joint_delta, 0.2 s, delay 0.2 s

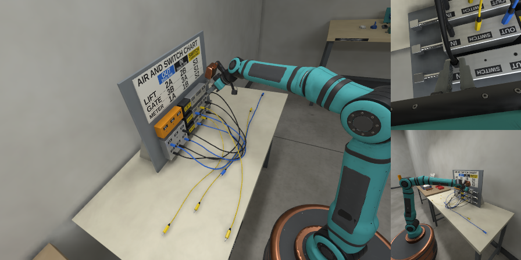R joints 43 7 93 37 42 -52, 717 -478 225, 74 -13 -66, 17 99 0, 13. Camera 409 413 756, 34 -68 -65, -93 -34 -13

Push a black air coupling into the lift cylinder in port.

R499505496499499502487
